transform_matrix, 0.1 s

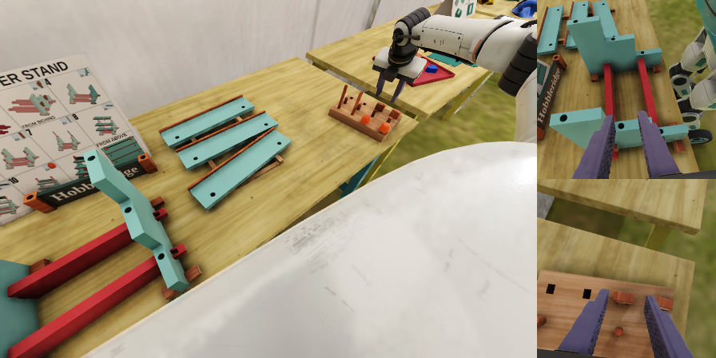R 471 -756 108, 11 -44 -89, -97 -24 0, 47. L 374 450 290, 8 -68 -73, -99 -11 0, 30. Base. Head -31 55. Camera 132 -38 515, 49 -30 -82, -52 -85 0
right matrix: 0.218 -0.970 0.108 0.471 -0.864 -0.243 -0.440 -0.756 0.453 0.003 -0.892 0.108; gripper: 0.047
left matrix: 0.081 -0.994 0.079 0.374 -0.725 -0.113 -0.679 0.450 0.684 -0.003 -0.730 0.290; gripper: 0.030
base: 0.000 0.000 0.000
head: -0.549 0.959

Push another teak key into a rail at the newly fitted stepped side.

right matrix: 0.219 -0.969 0.115 0.475 -0.861 -0.248 -0.443 -0.758 0.458 -0.002 -0.889 0.106
left matrix: 0.080 -0.994 0.079 0.374 -0.725 -0.113 -0.679 0.450 0.684 -0.003 -0.730 0.290
head: -0.548 0.958
